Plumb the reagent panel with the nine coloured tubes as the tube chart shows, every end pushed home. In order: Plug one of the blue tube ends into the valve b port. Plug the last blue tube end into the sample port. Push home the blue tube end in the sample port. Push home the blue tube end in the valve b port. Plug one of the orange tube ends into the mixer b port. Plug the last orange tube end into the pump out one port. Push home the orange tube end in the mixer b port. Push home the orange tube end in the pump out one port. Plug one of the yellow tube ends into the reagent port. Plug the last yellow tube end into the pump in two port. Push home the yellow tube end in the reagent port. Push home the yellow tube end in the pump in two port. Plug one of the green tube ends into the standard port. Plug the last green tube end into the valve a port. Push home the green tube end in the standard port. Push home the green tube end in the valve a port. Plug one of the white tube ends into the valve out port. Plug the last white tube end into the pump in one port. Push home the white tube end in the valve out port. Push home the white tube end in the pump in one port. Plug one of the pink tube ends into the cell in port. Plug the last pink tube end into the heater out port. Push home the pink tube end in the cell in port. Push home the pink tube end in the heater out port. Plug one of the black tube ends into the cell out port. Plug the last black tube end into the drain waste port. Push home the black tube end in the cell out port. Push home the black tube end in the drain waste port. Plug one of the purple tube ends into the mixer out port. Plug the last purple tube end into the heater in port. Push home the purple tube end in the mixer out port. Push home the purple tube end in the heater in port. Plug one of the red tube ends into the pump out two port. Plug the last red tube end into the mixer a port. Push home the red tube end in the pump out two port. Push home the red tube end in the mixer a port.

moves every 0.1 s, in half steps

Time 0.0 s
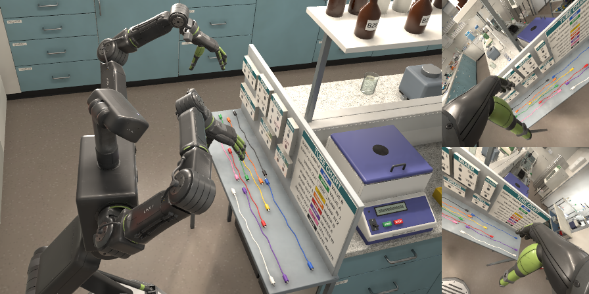C541 R523739521500600500599500516096t515488623i521606624m504606625r487607622l472604602e502698440 L509726626501600500401501483096t515512623i521394624m504394625r487393622l472396602e422720627

R498498497 L498498497
Lm500502500
Li498500500m500519499r500511501l500502501
Li496500500m500544485r500542494l502524507
Li495500500m501556462r502564467l506554496
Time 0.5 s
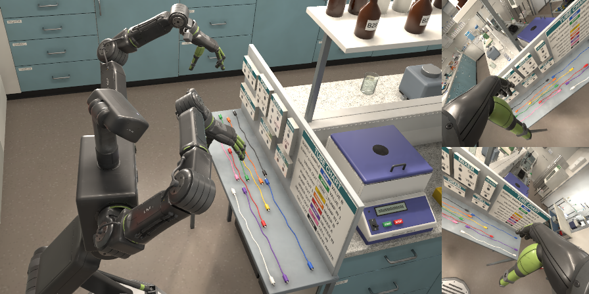C541 R523739521500600500599500516096t515488623i521606624m504606625r487607622l472604602e502698440 L509726626501600500401501483087t515512623i518395624m504425619r487420621l473409608e422720627

Li496500500m502543456r503553448l507562468
Lm502520467r502526452l504540454
Lm501505486l502514464
Lm501502493r500500492
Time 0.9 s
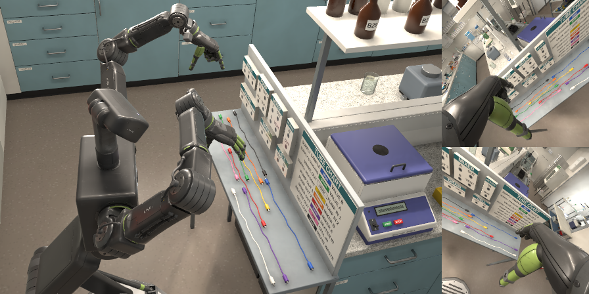C541 R523739521500600500599500516096t515488623i521606624m504606625r487607622l472604602e502698440 L509726626501600500401501483072t515512623i515395624m506456579r490460568l478462565e422720627

Lm500500495l501500497
Rm500498500 Lr500499499l501500498
Ri498500500m500481499r500489501l500498501 Ll501500498
Ri496500500m500456485r500458494l502476507
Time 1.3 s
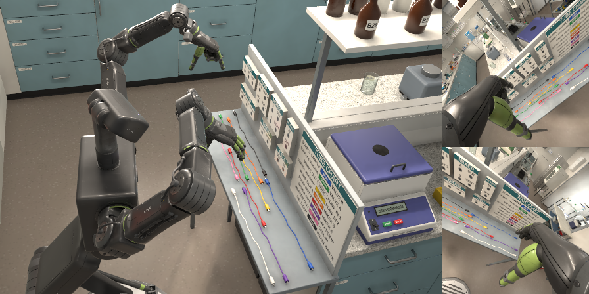C541 R523739521500600500599500516096t515488623i520606624m504596625r487601622l472603603e502698440 L509726626501600500401501483072t515512623i515395624m506456574r490460567l479462562e422720627

Ri495500500m502444462r502436467l506446496 Ll500500498
Ri496500500m502457456r503447447l507438468
Rm502480467r502475452l504460454
Rl502486464 Ll500499499
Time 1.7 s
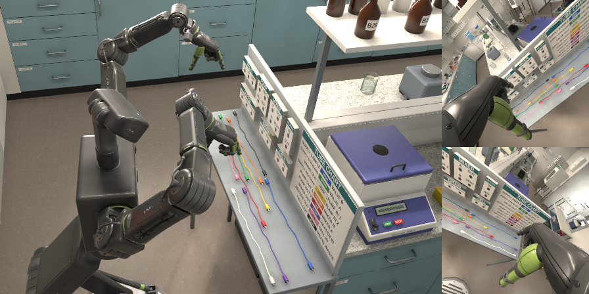C541 R523739521500600500599500516072t515488623i516605624m506544580r490540571l478538570e502698440 L509726626501600500401501483072t515512623i515395624m506456574r490460566l479462561e422720627

Rm500498493r500500493l501500485
Rm500500495r500500498l501500497
R499504498l501500498 L501502497
R499518498r500500499e501518502 L499516498e500520500
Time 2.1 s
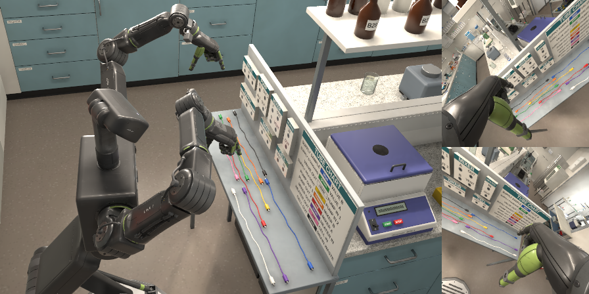C541 R523739521500600500599500516072t515488623i515605624m506544574r490540567l479538563e502698440 L509727626501600500401501483072t515512623i515395624m506456574r490459566l478461560e422720628

R501534497l500500498e499536503 L499532498e500538500
R499540496l500500498e498544501 L498540497e502544499
R498530497e498536501 L498530497e500536500
R498514497e499520503 L498514497e500520500
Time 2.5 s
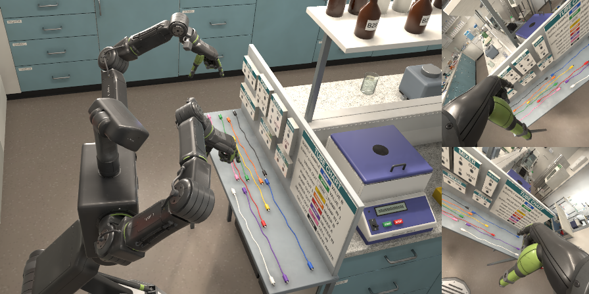C541 R523747521500600500599500516072t515488623i515605624m506544574r490540566l479538561e502706440 L509735626501600500401501483072t515512623i515395624m506456574r490459566l478461560e422728628

Rl500501499
hold
hold
hold
B500500503
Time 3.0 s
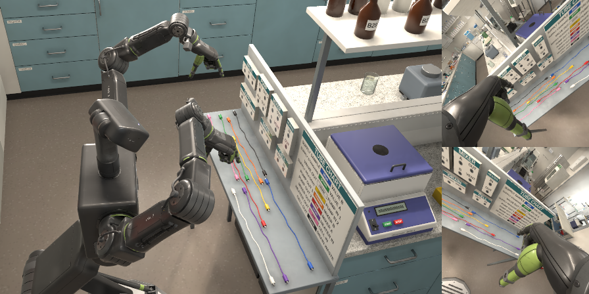C541 R523747521500600500599500516072t515488623i515605624m506544574r490540566l478539560e502707440 L509735626501600500401501483072t515512623i515395624m506456574r490459566l478461560e422729627

R499500498 B499500514
B498500530
B497500542
B497500541
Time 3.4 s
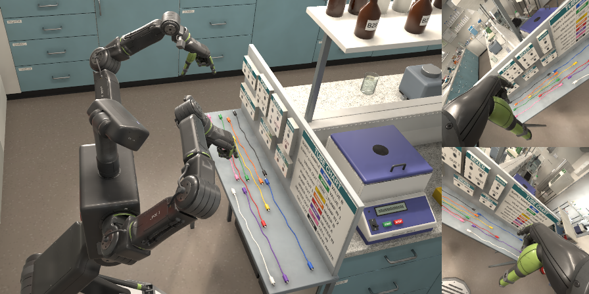C541 R521747527500600500597500524072t515488623i515605624m506544574r490540566l478539560e506707445 L499735631501600500403501476072t515512623i515395624m506456574r490459566l478461560e412729626

B498500527
hold
hold
hold
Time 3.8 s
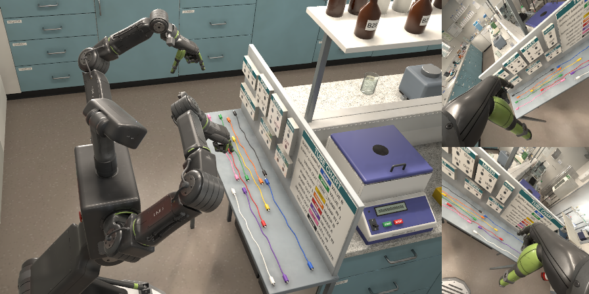C541 R519747531500600500596500528072t515488623i515605624m506544574r490540566l478539560e508707449 L491735634501600500404501471072t515512623i515395624m506456574r490459566l478461560e406729625

hold
hold
hold
hold
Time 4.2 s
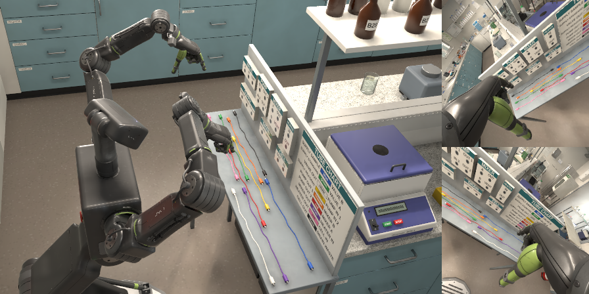C541 R519747531500600500596500528072t515488623i515605624m506544574r490540566l478539560e508707449 L492735634501600500404501471072t515512623i515395624m506456574r490459566l478461560e406729625

hold
hold
L499498498
L497504502500498500500
L492518513499496503500
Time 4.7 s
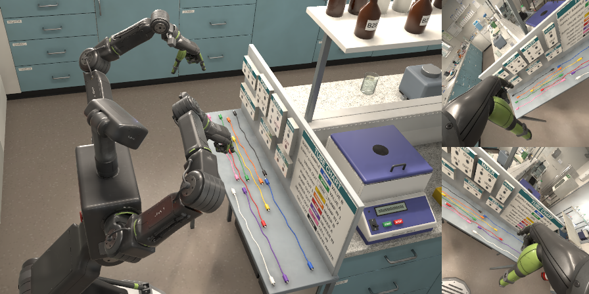C541 R519747531500600500596500528072t515488623i515605624m506544574r490540566l478539560e508707449 L492736635501600500405501470072t515512623i515395624m506456574r490459566l478461560e406729625

L487534523498494504500
L483548531497490507500
L482564537497488507500e488546518
L482580537497490509500e488556521
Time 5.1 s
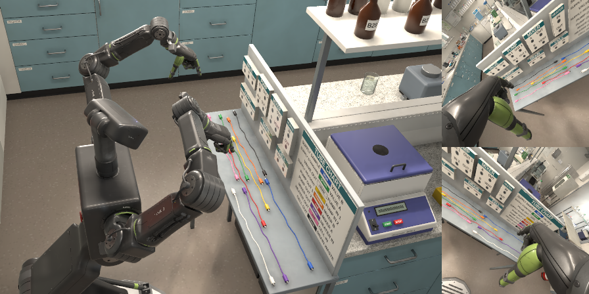C541 R519747531500600500596500528072t515488623i515605624m506544574r490540566l478539560e508707449 L488748642496600498407495463072t515512623i515395624m506456574r490459566l478461560e404737628

L485594532496490512500e491568523
L490608524496492512500e500578524
L501618512497494514500e507588524
L512622497499498513500e521594524
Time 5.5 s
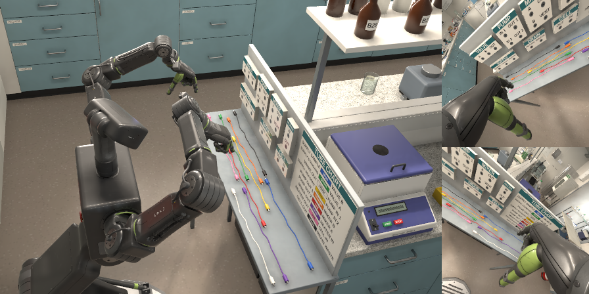C541 R519747531500600500596500528072t515488623i515605624m506544574r490540566l478539560e508707449 L486773647487599494410485459072t515512623i515395624m506456574r490459566l478461560e404753634

L527624479500504514500e530596518
Re498498504 L544618458503510512500e547594516
L556612437507516510500e563594510
L569594416511522505500e580592503
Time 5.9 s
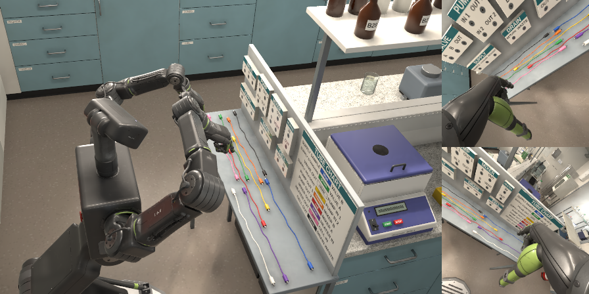C541 R519747531500600500596500528072t515488623i515605624m506544574r490540566l478539560e508707448 L496798637479598499408479466072t515512623i515395624m506456574r490459566l478461560e414774637

L575578400515526504500e588578498
L577560389521530498500e597562489
L575542383525536495500e600552483
L568526383532538493500e601540477
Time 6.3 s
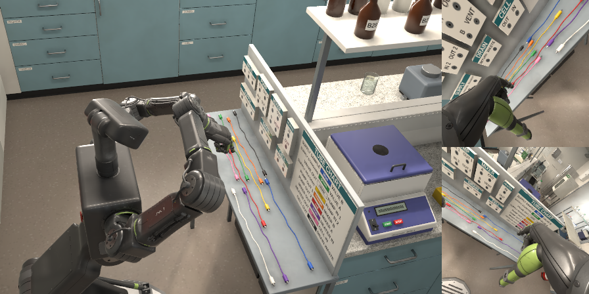C541 R519747531500600500596500528072t515488623i515605624m506544574r490540566l478539560e508706448 L513810614482596520402484486072t515512623i515395624m506456574r490459566l478461560e435789635

L560512389538538491500e600526473
L549500398541538489500e593518470
L540492407541538486500e584510467
L532486415541536486500e576504465
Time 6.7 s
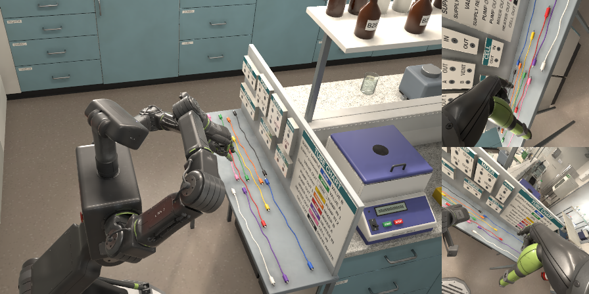C541 R519747531500600500596500528072t515488623i515605624m506544574r490540566l478539560e508707449 L525810594500586551401493511072t515512623i515395624m506456574r490459566l478461560e456793628

L525480423539532486500e570498464
L517476430536528485500
L513476438531524486500
L508476448527520486500
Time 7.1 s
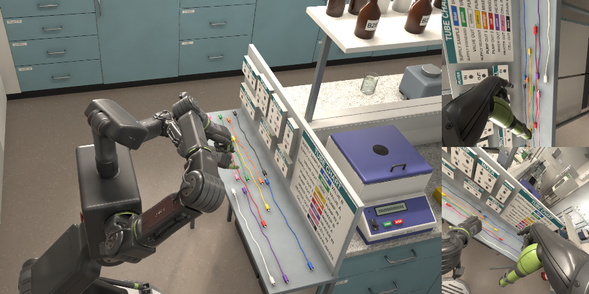C541 R519747531500600500596500528072t515488623i515605624m506544574r490540566l478539560e508707449 L529804580520569570404498529072t515512623i515395624m506456574r490459566l478461560e469793621

L505480458522516490500
L503484469516512491500
L499490481508506494500
L499494491503504498500
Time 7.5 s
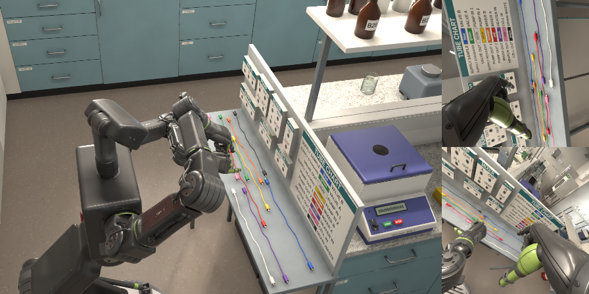C541 R519747531500600500596500528072t515488623i515605624m506544574r490540566l478539560e508707449 L530801575529560574407500536072t515512623i515395624m506456574r490459566l478461560e475792617

hold
hold
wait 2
L498498497
L498496497
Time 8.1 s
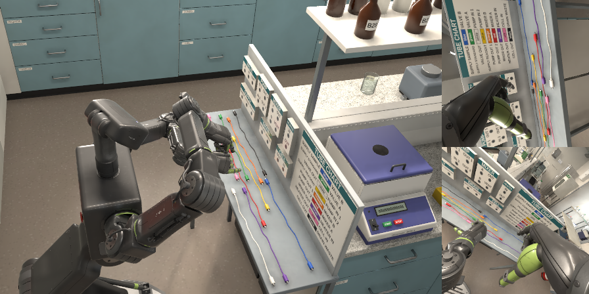C541 R519747531500600500596500528072t515488623i515605624m506544574r490540566l478539560e508707449 L530801574529560574407500536072t515512623i515395624m506456574r490459566l478461560e475792617

hold
hold
hold
L498498497e500514493
Le497540485
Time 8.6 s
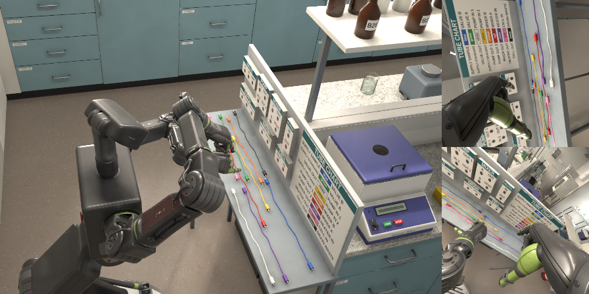C541 R519747531500600500596500528072t515488623i515605624m506544574r490540566l478539560e508706449 L530801574529560574407500536072t515512623i515395624m506456574r490459566l478461560e475793617

Le496556476
L499498498e496560469
Le496558466
Le497546471
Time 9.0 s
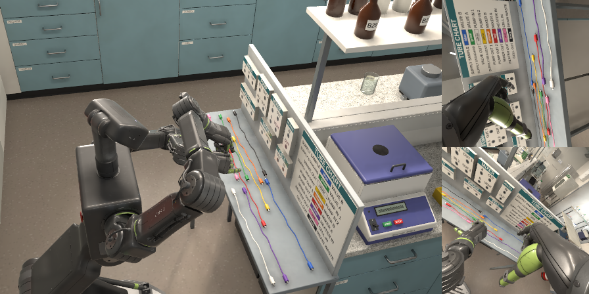C541 R519747531500600500596500528072t515488623i515605624m506544574r490540566l478539560e508706449 L530801574529561574407500536072t515512623i515395624m506456574r490459566l478461560e474805611

hold
hold
hold
L527508504502488499500t500497501i500506501
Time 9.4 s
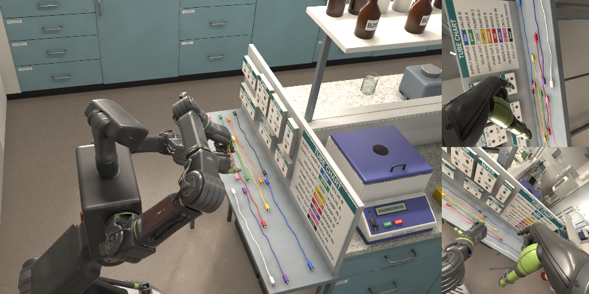C541 R519747531500600500596500528072t515488623i515605624m506544574r490540566l478539560e508707449 L530801574529561574407500536072t515512623i515395624m506456574r490459566l478461560e474808609

L558520506502476499500t500488501i500517501
L583528508499468498500i500516501
L597532511501462497500t500487500i500513500
L604534514501460497500t500489500i500513500
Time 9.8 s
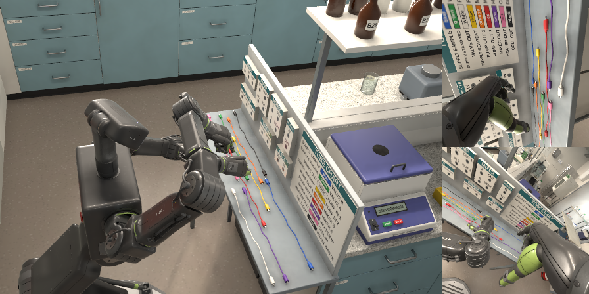C541 R519747531500600500596500528072t515488623i515605624m506544574r490540566l478539560e508707449 L546807577511560579401500514051t515500624i515412625m506456574r490459566l478461560e481808601

L602534515501460497500t500487500i500513500
L601534516499460496500t500486500i500513500
L596532516499462496500t500488500i500512500
L587526513501466497500t500490500i500511500
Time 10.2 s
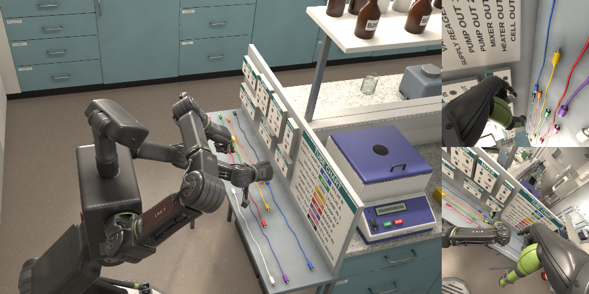C541 R519747531500600500596500528072t515488623i515605624m506544574r490540566l478539560e508706449 L567815581488560579401501484028t515485624i515427625m506456574r490459566l478461560e492804585

R497498499 L574522512501472497500t500491500i500504500
L544514508501484497500t500491500i500504500
Lt500499499i500504499r500500499
Lt501486496i502519495m500500498r500500498l501500498
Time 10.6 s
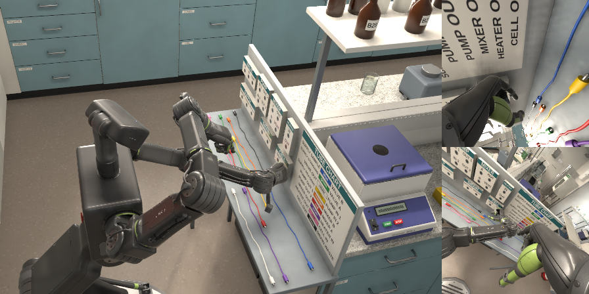C541 R519747531500600500596500528072t515488623i515605624m506544574r490540566l478539560e508706449 L577819582477559577404501470015t515475624i516434625m506457574r490459566l478461560e498799574

Lt500498500i500501500m500500501r500501500l501500500
L498498501499500498500t501482496i502513496m500500499r500500499l500500499
Lt499505502i498490503m500500501r500500501l500500501
L499498498t499503502
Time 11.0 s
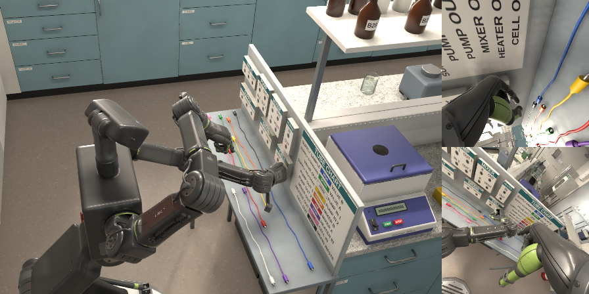C541 R519747531500600500596500528072t515488623i515605624m506544574r490540566l478539560e508706449 L577819582478560577404502471000t516464622i517445623m506456573r490460565l478461559e498799575

R497500502501500502500
R490504507505498507500 Lt500503501
R485510513510496510500 Li500499500
R479514519514496517500
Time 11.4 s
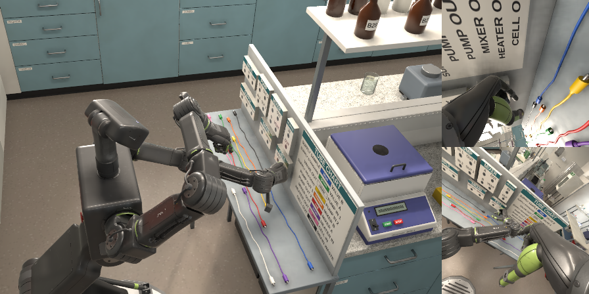C541 R518749533495600504595503529072t515488623i515605624m506544574r490540566l478539560e509708449 L577819582478560577404502471011t515472625i515435626m506456574r490460566l479461560e498799574

R474516525517496522500e517514496
R467518530522496529500e517516493
R458516534525496534500e523522491
R452512536530498540500e528528491
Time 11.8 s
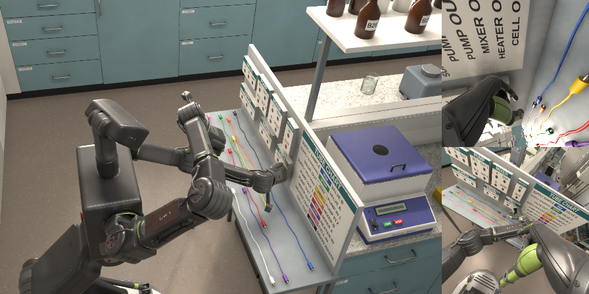C541 R510752540475595519592517534072t515488623i515605624m506544574r490540566l478539560e513711447 L577819582478560577404502471011t515472625i515435626m506456574r490460566l479461560e498799574

R447508539533498548500e531532489
R441500538536500553500e533538487
R438488537538504559500e533542485
R439474535538506566500e533546485
